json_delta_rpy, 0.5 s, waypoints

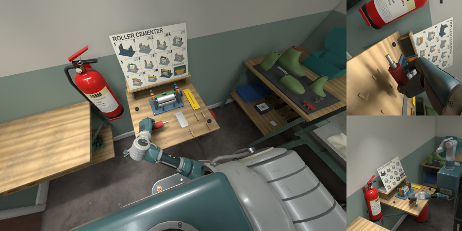R 430 0 75, 28 -47 -84, 96 15 23, 29, tips 15 23 124, 24 68 126, 6 67 125, -10 40 60, -21 40 54. Base. Head -19 59. Camera 116 -24 690, 48 -16 -86, -32 -95 0

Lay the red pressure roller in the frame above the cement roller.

{"arm": {"position": {"x": 54.3, "y": -38.7, "z": 104.1}, "rotation": {"roll": -0.1, "pitch": 0.0, "yaw": -0.1}, "grip": 0.15, "thumb": {"thumb_x": 3.2, "thumb_y": 30.7, "thumb_z": -10.3}, "index": {"index_x": -2.5, "index_y": -17.2, "index_z": -5.1}, "middle": {"middle_x": -0.5, "middle_y": -12.5, "middle_z": -5.0}, "ring": {"ring_x": -0.5, "ring_y": 1.3, "ring_z": -3.2}, "little": {"little_x": 0.0, "little_y": 0.5, "little_z": -2.1}}, "base": {"forward": 0.1, "left": 0.0, "turn_left": 0.0}}
